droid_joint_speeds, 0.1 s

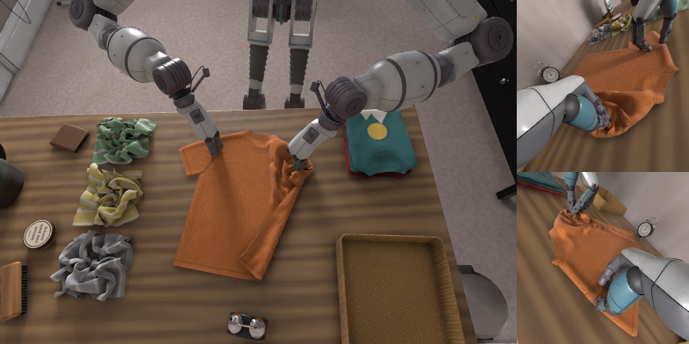R joints 50 58 -49 133 41 -61 23, 518 -138 801, 0 0 -100, 76 65 0, 26, tips 22 35 153, 30 83 154, 6 81 154. L joints 52 59 -46 131 45 -62 23, 545 166 822, -1 1 -100, -80 61 1, 0, tips 20 -54 153, 30 -63 155, 4 -61 154. Torso joints 447. Base. Camera 964 157 1641, -39 -13 -91, -19 98 -6

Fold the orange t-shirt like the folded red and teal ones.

[0.00, 0.00, 0.00, 0.00, 0.00, 0.00, 0.00, 0.78, 0.000, 0.000, 0.000, 0.000, 0.000, 0.000, 0.000, 0.000, 0.000, 0.05, 0.08, 0.03, 0.00, 0.18, 0.04, -0.13, 1.00, 0.000, 0.000, 0.000, 0.000, 0.000, 0.000, 0.000, 0.000, 0.000, 0.000, 0.000, 0.000, 0.00]
